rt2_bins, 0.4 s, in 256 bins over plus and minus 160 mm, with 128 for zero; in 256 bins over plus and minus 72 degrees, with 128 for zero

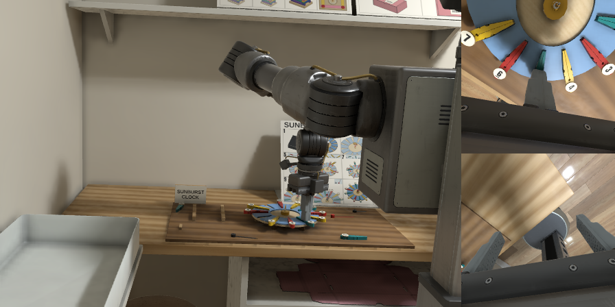R 400 -285 258, 0 0 -100, -50 -87 0, 110. L 438 215 52, 1 0 -100, 51 -86 1, 0. Camera -963 526 488, 98 -7 -19, -6 -100 5

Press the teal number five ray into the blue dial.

0 128 128 128 128 128 128 0 128 128 137 128 128 128 255
